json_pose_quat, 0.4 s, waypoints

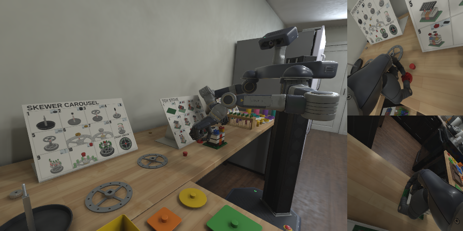R 366 -5 93, 0 -1 -100, -66 75 0, 11, tips 17 29 107, 17 66 108, 6 43 74, -10 40 66, -22 39 59. L 562 256 83, 1 -1 -100, -98 21 -1, 8, tips 18 -31 107, 18 -62 108, 7 -45 62, -10 -42 56, -22 -42 51. Base. Camera 764 988 373, -10 -97 -21, -100 9 2
{"right": {"position": [0.366, -0.005, 0.093], "rotation": [0.002, 0.350, -0.937, 0.003], "gripper": 0.011, "thumb": [0.017, 0.029, 0.107], "index": [0.017, 0.066, 0.108], "middle": [0.006, 0.043, 0.074], "ring": [-0.010, 0.040, 0.066], "little": [-0.022, 0.039, 0.059]}, "left": {"position": [0.562, 0.256, 0.083], "rotation": [0.001, -0.627, 0.779, -0.008], "gripper": 0.008, "thumb": [0.018, -0.031, 0.107], "index": [0.018, -0.062, 0.108], "middle": [0.007, -0.045, 0.062], "ring": [-0.010, -0.042, 0.056], "little": [-0.022, -0.042, 0.051]}, "base": [0.000, 0.000, 0.000]}

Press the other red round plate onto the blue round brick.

{"right": {"position": [0.367, -0.005, 0.092], "rotation": [0.003, 0.350, -0.937, 0.002], "gripper": 0.010, "index": [0.018, 0.065, 0.108], "middle": [0.006, 0.044, 0.074], "little": [-0.021, 0.039, 0.059]}, "left": {"position": [0.479, 0.169, 0.115], "rotation": [-0.009, -0.443, 0.896, -0.011], "gripper": 0.000, "thumb": [0.018, -0.039, 0.103], "index": [0.020, -0.053, 0.104], "middle": [0.007, -0.044, 0.063], "ring": [-0.010, -0.042, 0.057], "little": [-0.021, -0.041, 0.052]}}
